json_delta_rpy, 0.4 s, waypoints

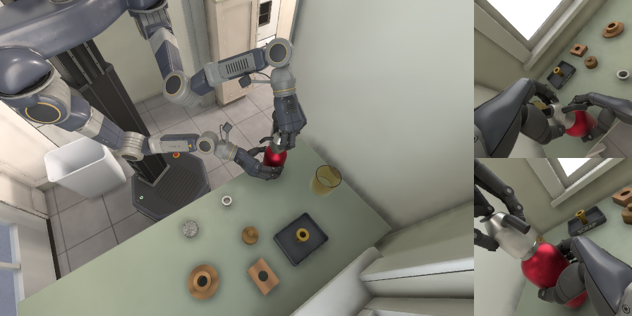R 633 65 86, 64 71 -28, 74 -67 0, 67, tips 15 7 125, 21 88 126, 4 90 125, -13 89 122, -27 86 109. L 636 64 203, 1 1 -100, -71 70 0, 39, tips 15 -17 124, 24 -71 126, 7 -71 125, -10 -43 56, -22 -42 51. Camera 717 -346 736, -26 46 -85, 88 48 -1

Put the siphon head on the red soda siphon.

{"right": {"position": {"x": -0.2, "y": -0.3, "z": 0.2}, "rotation": {"roll": 0.2, "pitch": 0.0, "yaw": 0.0}, "grip": 0.55, "thumb": {"thumb_x": 2.8, "thumb_y": 47.1, "thumb_z": -12.0}, "index": {"index_x": -0.8, "index_y": -25.6, "index_z": -2.9}, "middle": {"middle_x": -0.3, "middle_y": -15.3, "middle_z": -1.9}, "ring": {"ring_x": 0.6, "ring_y": -7.6, "ring_z": 0.0}, "little": {"little_x": 0.0, "little_y": 0.1, "little_z": 0.0}}, "left": {"position": {"x": -1.1, "y": -0.8, "z": -3.0}, "rotation": {"roll": -0.1, "pitch": -0.1, "yaw": -10.5}, "grip": 0.25, "thumb": {"thumb_x": 4.7, "thumb_y": -45.8, "thumb_z": -18.0}, "index": {"index_x": -3.5, "index_y": 25.0, "index_z": -8.2}, "middle": {"middle_x": -1.1, "middle_y": 22.8, "middle_z": -9.1}, "ring": {"ring_x": -0.3, "ring_y": 0.6, "ring_z": 0.3}, "little": {"little_x": 0.7, "little_y": 0.8, "little_z": 0.6}}}
